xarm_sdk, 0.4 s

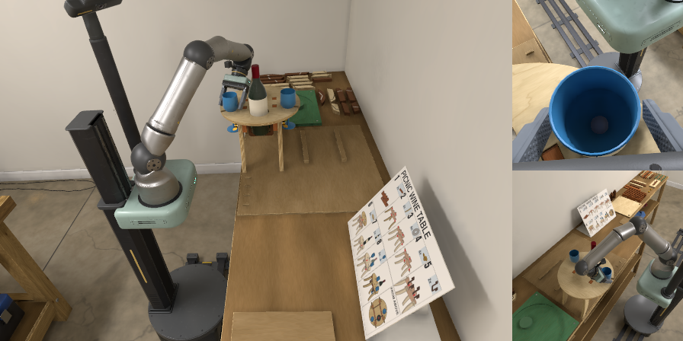R 289 363 276, -30 -58 -76, -89 45 1, 88. Base. Camera 501 -913 929, -8 78 -62, 100 4 -8
arm.set_servo_cartesian([288.7, 363.2, 276.2, 179.5, -41.0, -116.7])
arm.set_gripper_position(680)
base.move(0.0, 0.0, 0.0)

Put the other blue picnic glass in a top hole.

arm.set_servo_cartesian([300.0, 384.9, 304.9, 179.5, -40.9, -116.7])
